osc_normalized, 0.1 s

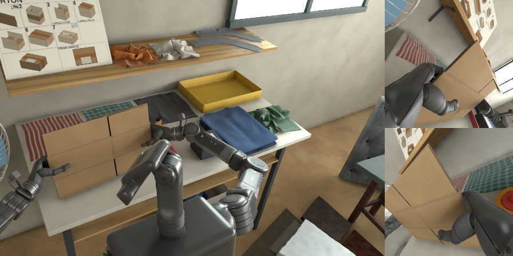R 614 -175 936, -8 96 -27, 100 9 0, 52, tips 15 13 125, 21 80 125, 4 80 125, -12 80 122, -28 83 109. L 587 136 964, 8 -100 0, -100 -8 0, 41, tips 15 -19 124, 21 -75 125, 4 -75 125, -13 -75 122, -27 -77 109. Base. Camera -346 271 1805, 65 -48 -60, -53 -84 10

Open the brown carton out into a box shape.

[0.000, 0.000, 0.000, 0.000, 0.000, 0.000, -0.08, 0.000, 0.000, 0.000, 0.000, 0.000, 0.000, 0.000, 0.000, 0.000, 0.000, 0.000, 0.000, 0.000, 0.000, 0.000, 0.002, -0.025, 0.000, 0.000, 0.000, 0.000, 0.14, 0.000, 0.000, 0.000, 0.000, 0.000, 0.000, 0.000, 0.000, 0.000, 0.000, 0.000, 0.000, 0.000, 0.000, 0.000, 0.000, 0.000, 0.000]
